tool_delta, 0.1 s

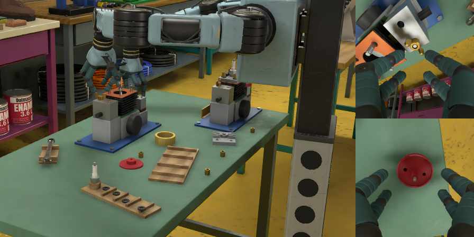R -154 587 2027, 0 100 0, -72 0 70, 75, tips 18 -46 131, 19 46 131, -19 46 131, -19 -46 131. L -228 468 1684, -13 96 26, -90 0 -44, 28, tips 19 22 131, 19 -22 131, -19 -22 131, -19 22 131. Base. Camera 648, 1 32 95, 100 -3 0

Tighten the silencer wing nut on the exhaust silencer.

R500500500500500500501t500500500i500500500m500500500r500500500 L504506510489499462499i500500500m500500500r500500500 B500500500
